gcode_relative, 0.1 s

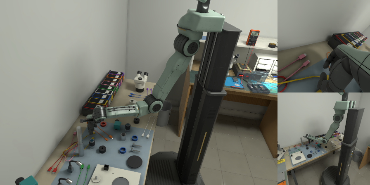R 650 57 787, 15 4 -99, 23 -97 0, 6, tips 22 39 129, 24 75 131, 8 52 90, -13 48 80. Base. Camera 472 1134 1745, -10 -85 -52, -99 8 6

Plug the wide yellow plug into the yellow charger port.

G91 G1 X0.8 Y0.1 Z0.3 A0.0 B-0.3 C7.8 S6.1
